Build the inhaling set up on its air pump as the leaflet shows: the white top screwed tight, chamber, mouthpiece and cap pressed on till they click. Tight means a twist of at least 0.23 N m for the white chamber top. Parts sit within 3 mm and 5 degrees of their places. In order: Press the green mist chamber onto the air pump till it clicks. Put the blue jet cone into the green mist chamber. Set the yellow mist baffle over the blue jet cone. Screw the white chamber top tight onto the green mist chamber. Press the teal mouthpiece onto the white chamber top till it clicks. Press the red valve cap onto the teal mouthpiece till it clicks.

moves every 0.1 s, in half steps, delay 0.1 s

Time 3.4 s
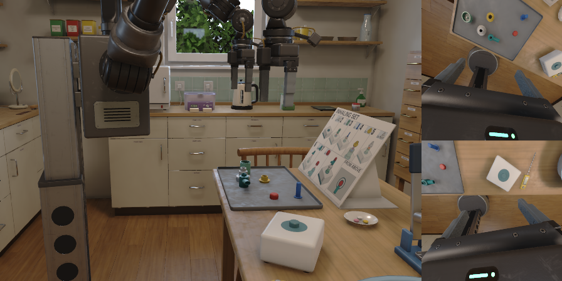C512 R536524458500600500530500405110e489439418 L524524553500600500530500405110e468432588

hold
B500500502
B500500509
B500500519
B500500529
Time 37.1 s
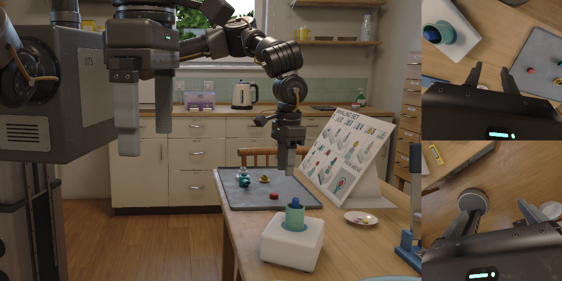C512 R481524352500600500484500401110e421439337 L549572483500600499478501598042e522482534

L500500631502476501500
L501500634500476500500
L501500634500476500500
L502504632500476500500e463500598
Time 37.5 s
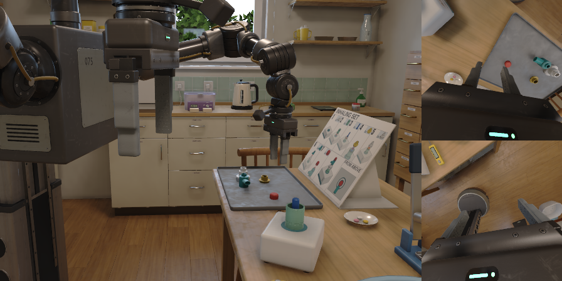C512 R481524352500600500484500401110e421439337 L550572510500600500462500592042e518483558

L502512632502476501500
L502524632502476501500
L501542634500476500500
L501556630500476500500
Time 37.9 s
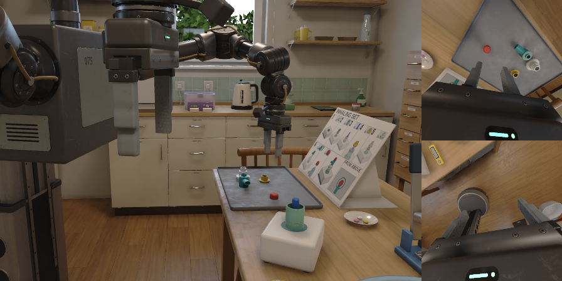C512 R481524352500600500484500401110e421439337 L550574537500600500447500585042e510484578

L501564621500478500500
L502566606500480500500
L502558581501484498500e481530531
L500548563503488499500
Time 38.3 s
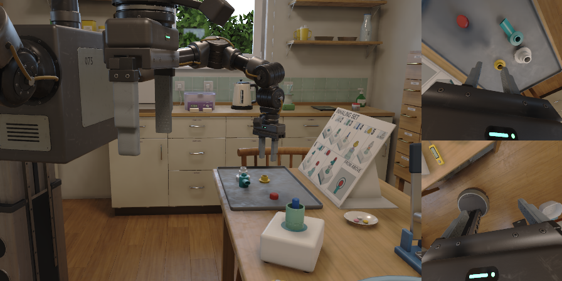C512 R481524352500600500484500401110e421439337 L550587561500600499434500575042e503493591

L500528536
L499514520500496500500
L499504506
L499502502
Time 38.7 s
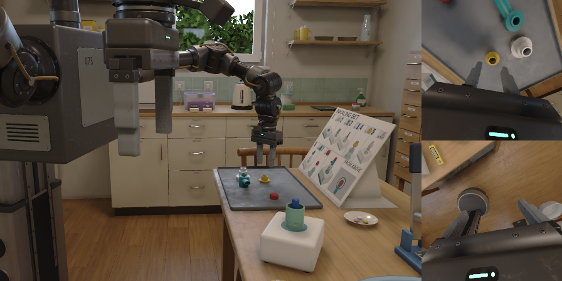C512 R481524352500600500484500401110e421439337 L550593570500600500430500572042e501497594

hold
hold
L500502500
L500506500
L500518500
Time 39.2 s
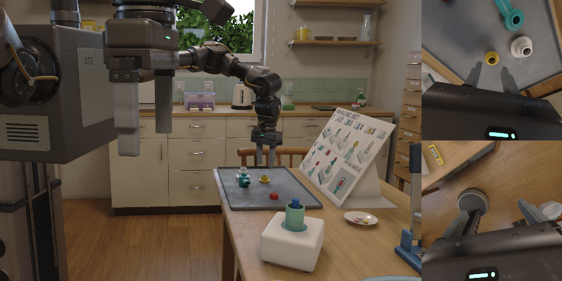C512 R481524352500600500484500401110e421439337 L550594571500600500430500571042e501497594

L500528500
L498538499
L498542499
L500540500
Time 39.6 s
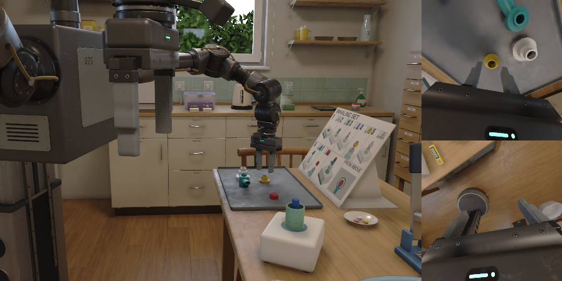C512 R481524352500600500484500401110e421439337 L550600570500600500430500571042e502500594

L500536500
L500526500
L498514499e498520504
hold
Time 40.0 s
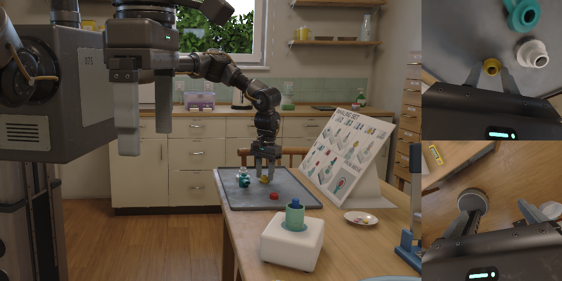C512 R481524352500600500484500401110e421439337 L550607570500600500430500571042e503504592

hold
hold
L500500500500500500460
L501500498500500500460
L500500500500500500460
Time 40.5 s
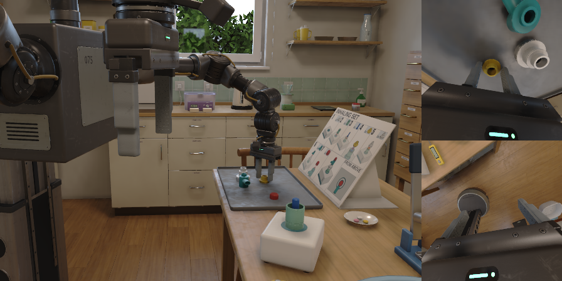C512 R481524352500600500484500401110e421439337 L550607570500600500430500571042e503506593

L500500500500500500466
hold
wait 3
L500490500
L500476500
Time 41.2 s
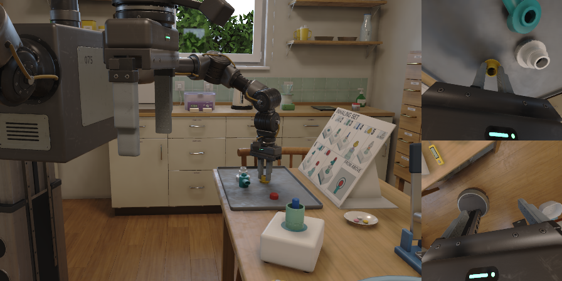C512 R481524352500600500484500401110e421439337 L550607570500600500430500571024e503506593

L500458500
L499446497
L501428489500498500500
L499412479500496500500
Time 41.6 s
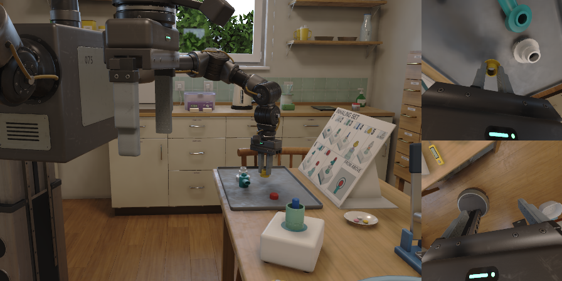C512 R481524352500600500484500401110e421439337 L550600570500600500430500571024e501502594

L500402460500492500500
L498400441500490500500e510436476
L499406415501486503500e521428457
L499416397501480503500e529428441
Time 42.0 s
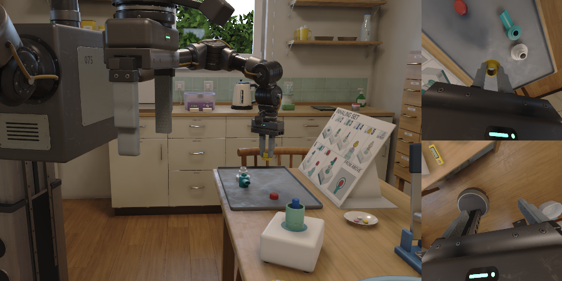C512 R481524352500600500484500401110e421439337 L550581563501600500426501568024e501492594

L500432377499476502500e535438428
L498450372500476500500e539454421
L497466365500476500500e541460409
L498482363499474502500e540466401
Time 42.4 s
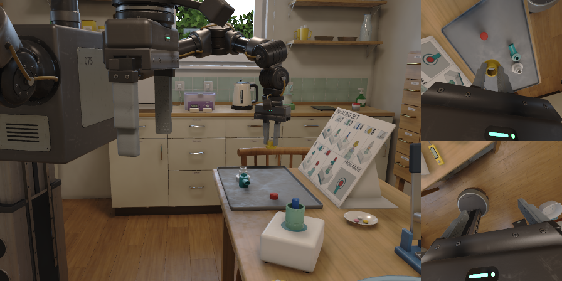C512 R481524352500600500484500401110e421439337 L550567540500600500417500556024e507480580

L499492361499474502500
L499496361498474499500
L499500361498474499500
L498500363498474499500
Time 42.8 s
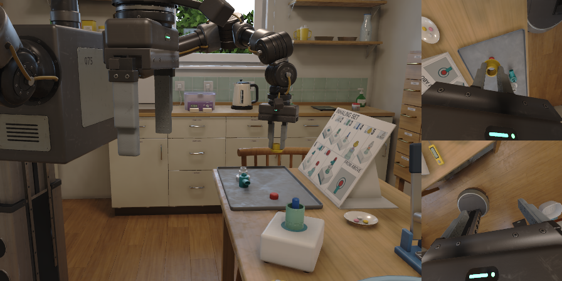C512 R481524352500600500484500401110e421439337 L549564512500600501408500540024e516475559

L498500363500474500500e517492375
L498500363500474500500e508488370
L499498361500474500500e502498369
L497500365498474499500e498516377
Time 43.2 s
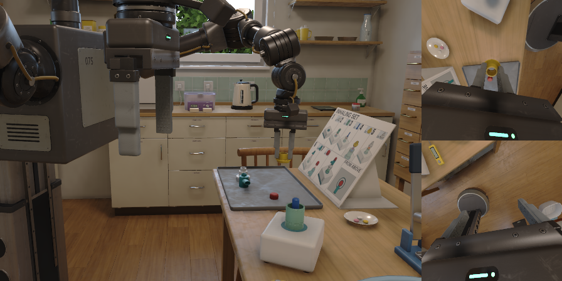C512 R481524352500600500484500401110e421439337 L549564484500600501402500522024e520475534

L498500372498476499500e489518377
L498502381498476499500e482520382
L500506400500480500500
L499516420501484498500
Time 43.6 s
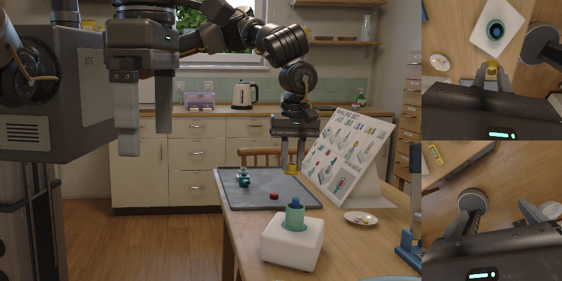C512 R481524352500600500484500401110e421439337 L549564458499600500400499504024e518478509

L499522444499490497500
L500524464498494499500
L500526482498496499500
L500526491500498500500
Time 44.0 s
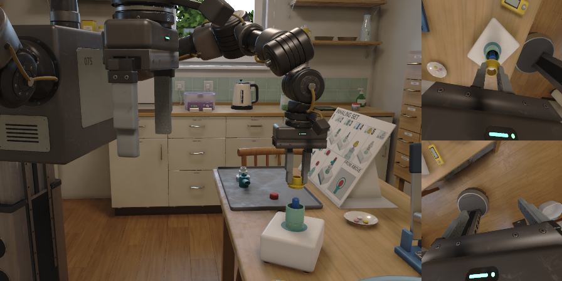C512 R481524352500600500484500401110e421439337 L549568445500600500400500496024e514484495

L500518496
L500510500
hold
hold
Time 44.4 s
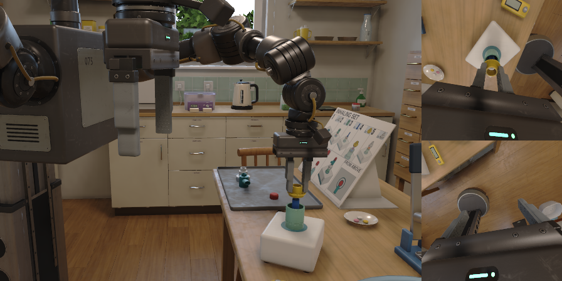C512 R481524352500600500484500401110e421439337 L549572443500600500400500495024e514487493

hold
L500500500
hold
L501508498
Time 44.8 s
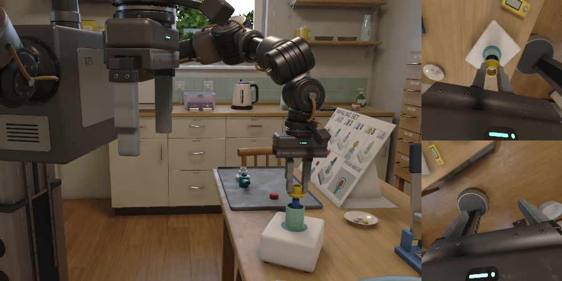C512 R481524352500600500484500401110e421439337 L549572444500600500400500495024e514487493

L501514498
L498518499
L500518500
L499520502
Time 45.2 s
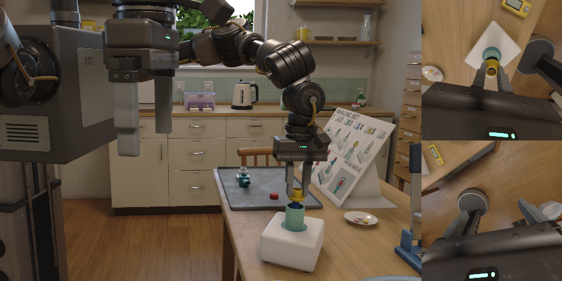C512 R481524352500600500484500401110e421439337 L549574443500600500400500495024e514489492

L500522500
L500518500
L500512500
hold
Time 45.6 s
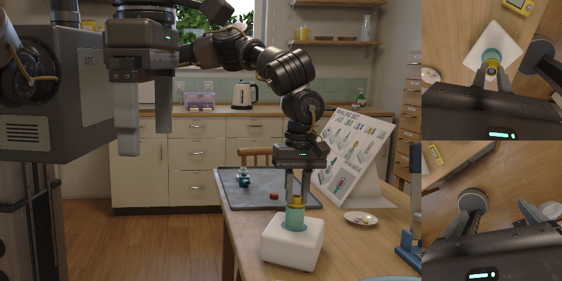C512 R481524352500600500484500401110e421439337 L549579443500600500400500495024e515491492

hold
hold
L500502500
L500504500
hold
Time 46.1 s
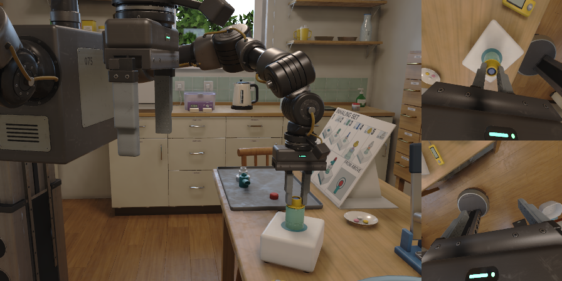C512 R481524352500600500484500401110e421439337 L549579443500600500400500495024e515492492

L500502500500500500518
hold
hold
hold
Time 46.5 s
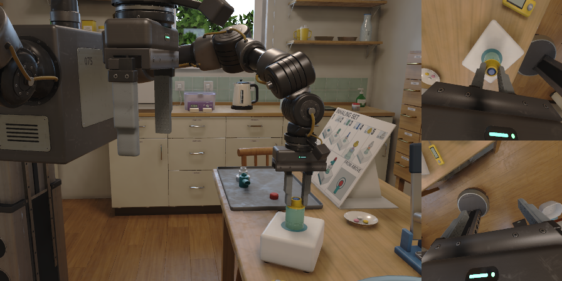C512 R481524352500600500484500401110e421439337 L549580443500600500400500495034e515492492

hold
hold
L499498502
L499492502
L499484502
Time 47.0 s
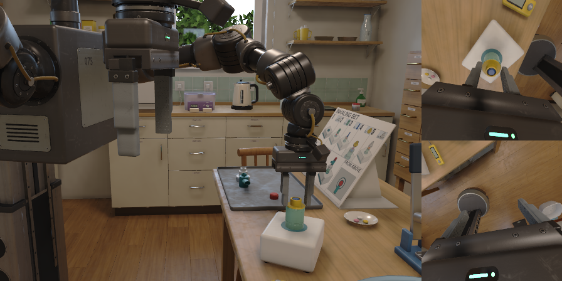C512 R481524352500600500484500401110e421439337 L549580443500600500400500495042e515492492

L500478504
L499474511500498500500
L496472527500496500500
L493474546500496500527
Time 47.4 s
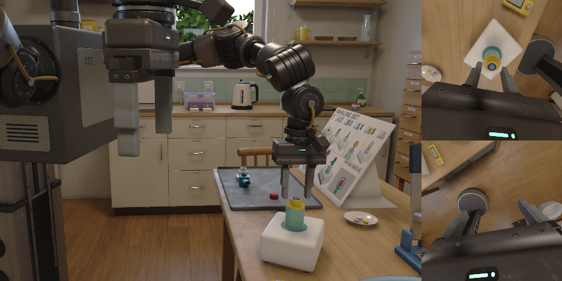C512 R481524352500600500484500401110e421439337 L548575445500600500400500494042e515490494

L491482569500494500500e523472585
L489490590500490500500e525476604
L485494611500488500500e523480621
L484498624499486502500e515478628
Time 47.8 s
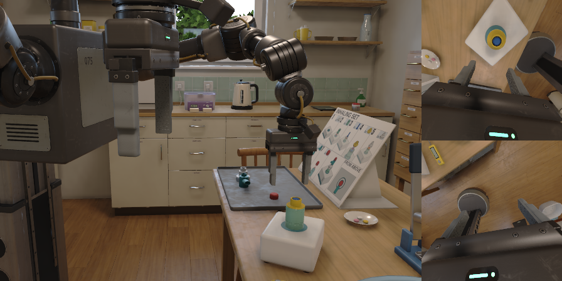C512 R481524352500600500484500401110e421439337 L546572460501600500401501489069e520484509

L482500632499486502500e504474631
L479500637501486503500e495478632
L478500641502486501500e489490635
L479500637500486500500e481494629
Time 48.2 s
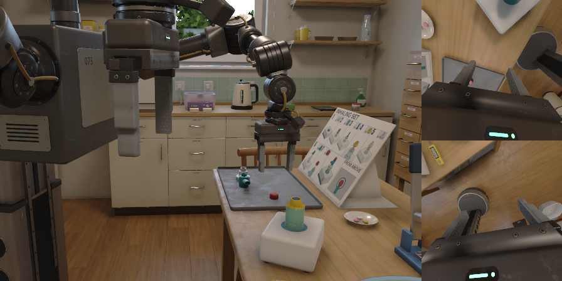C512 R481524352500600500484500401110e421439337 L543572486500600500402500479069e521480536

L482500636500486500500
L482500636501486503500
L479500639501484503500
L479502637502484501500
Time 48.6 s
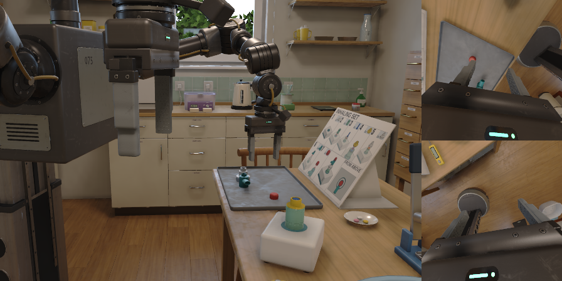C512 R481524352500600500484500401110e421439337 L539572514500600500405500469069e516480563

L480512635500486500500e442510609
L481524638500486500500
L481542638500486500500
L480556635502486501500
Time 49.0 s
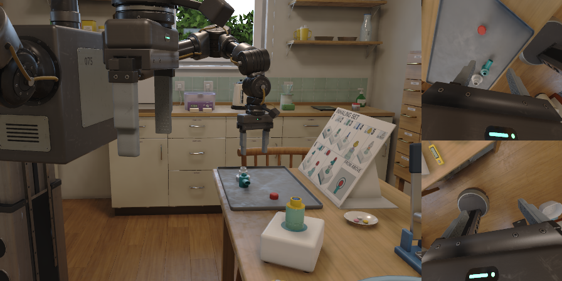C512 R481524352500600500484500401110e421439337 L535575542500600499409500460069e504482586

L483566625502486501500
L485566608502488501500
L486558587500490500500
L491546563501494498500
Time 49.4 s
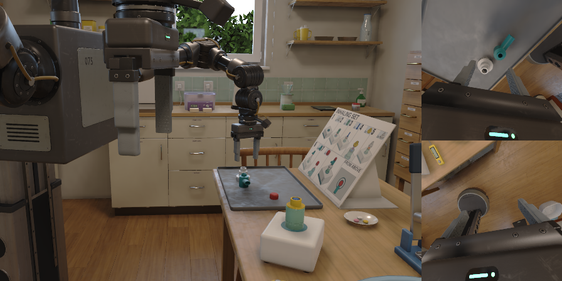C512 R481524352500600500484500401110e421439337 L532588566499600500413499452069e492492602

L496528540501496498500
L497514519
L499504506
hold
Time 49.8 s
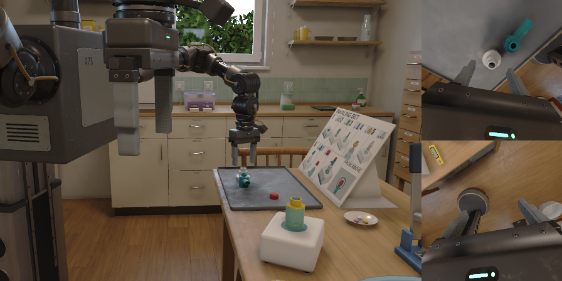C512 R481524352500600500484500401110e421439337 L531594574500600500414500449069e488497607

L500500500
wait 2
L500504500
L500510500
L501522498e502520501
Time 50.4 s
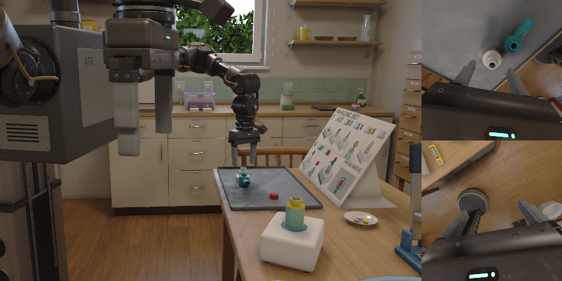C512 R481524352500600500484500401110e421439337 L531594574500600500414500449069e488497607

L501532498
L500542500
L500544500
L500544500e507532499
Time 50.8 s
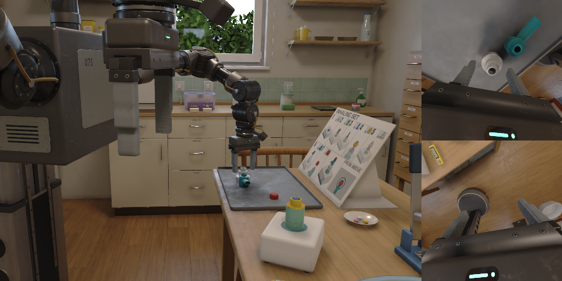C512 R481524352500600500484500401110e421439338 L531601574500600500414500449069e489501606

L501538498e504532497
L500528500
L500516500
hold
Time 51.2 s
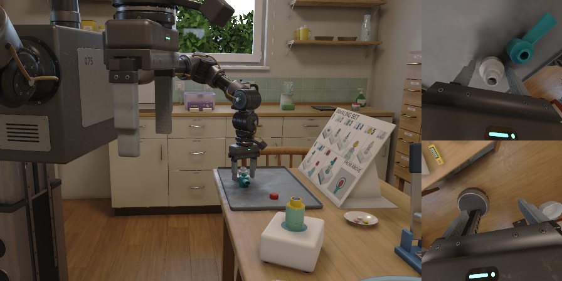C512 R481524352500600500484500401110e421439337 L531608573500600500414500449069e490507605

hold
hold
L500500500500500500460
L500500500500500500460
L500500500500500500460
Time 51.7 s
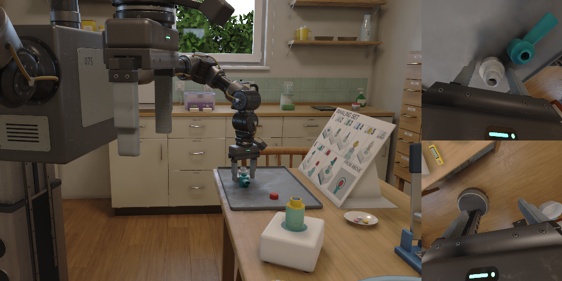C512 R481524352500600500484500401110e421439337 L531608573500600500414500449067e490507605

L500500500500500500460
L500500500500500500490
L500500500500500500490
L500500500500500500490
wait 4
L500490500
L498476499
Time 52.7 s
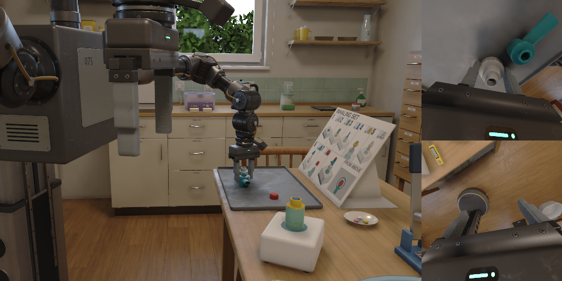C512 R481524352500600500484500401110e421439337 L531609573500600500414500449051e490507605

L498458499
L498444499
L502426492500498500500
L503414479
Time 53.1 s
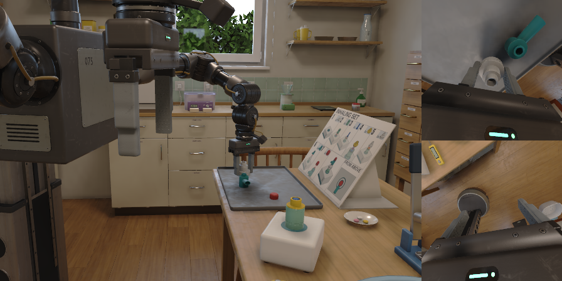C512 R481524352500600500484500401110e421439337 L531601573500600500414500449051e488504607

L505402462502496501500e511450487
L508400444501492503500e524434474
L512404421499490502500e539420452
L515416402499488502500e547422441
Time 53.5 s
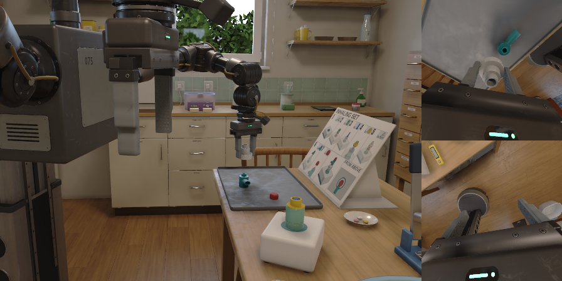C512 R481524352500600500484500401110e421439337 L532583567500600500415500447051e489495605

L515432389500486500500e554432426
L516448381500484500500e558440415
L517466375500484500500e560452405
L519480376499484502500e559470402
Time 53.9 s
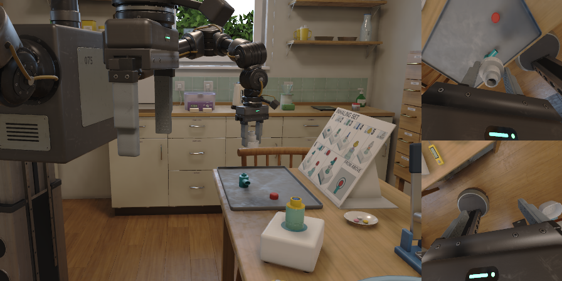C512 R481524352500600500484500401110e421439337 L535568545500600500421501439051e500480591

L517492375499484502500e558488401
L518498373498484499500e553492397
L518500373498484499500e547494391
L518500373498484499500
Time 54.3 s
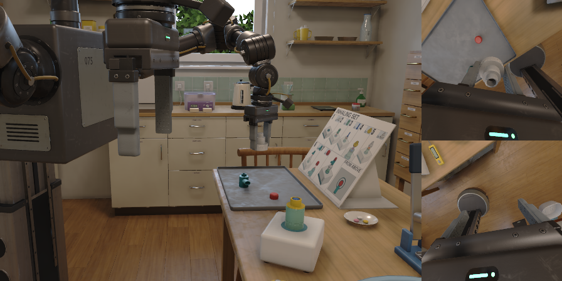C512 R481524352500600500484500401110e421439337 L538565520500600501429500430051e511476570

L518500373500484500500
L517500375500484500500
L517500375500484500500
L517500375498484499500e512506381
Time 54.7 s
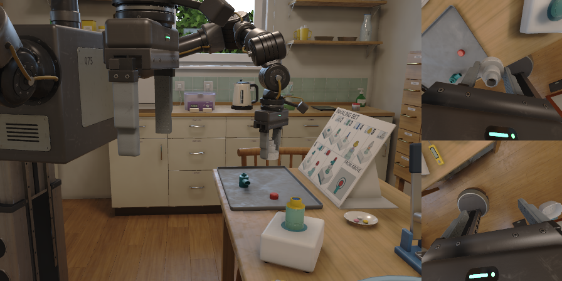C512 R481524352500600500484500401110e421439337 L542565494499600501437500422051e519476547

L517500375498484499500e503506377
L516498376499484497500
L516500381499486497500
L515500392499486497500
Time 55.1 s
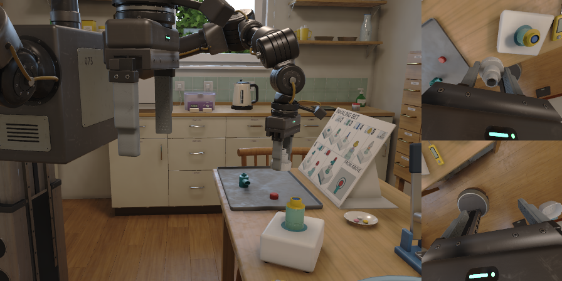C512 R481524352500600500484500401110e421439337 L545566468499600500447500415051e520478521

L514508409500488500500
L510514425500490500500
L508522448
L506524465499496497500
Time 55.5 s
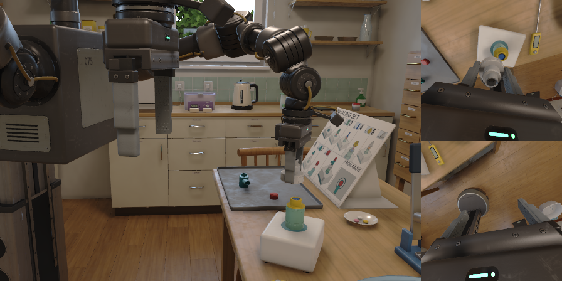C512 R481524352500600500484500401110e421439337 L548567449499600500454500411051e516483499

L504526482
L504524493
L500518500
L500510500
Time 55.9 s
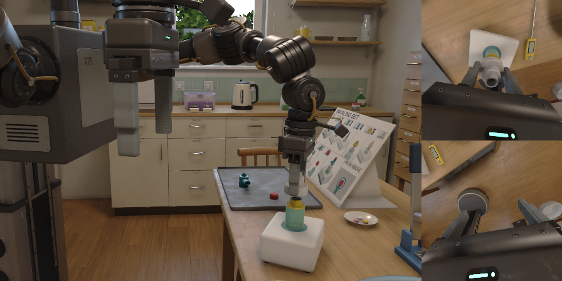C512 R481524352500600500484500401110e421439337 L549572444500600500456500410051e515488493

hold
hold
hold
L500508500500498500500
L500514500500496500500
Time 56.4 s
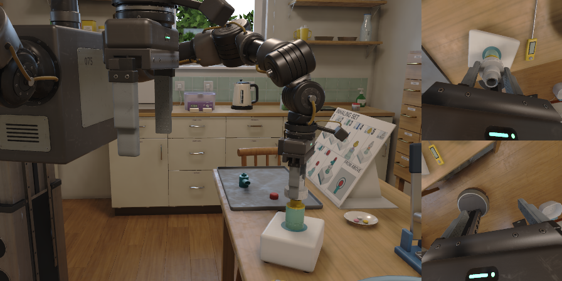C512 R481524352500600500484500401110e421439337 L549573444500600500456500410051e515489493

L500518500
L500516500
L500518500
L500520500
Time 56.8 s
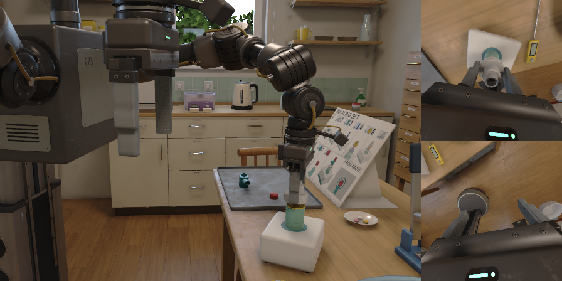C512 R481524352500600500484500401110e421439337 L549577444500600500457500410051e515491493

L500516500
L500510500
L500508500
hold
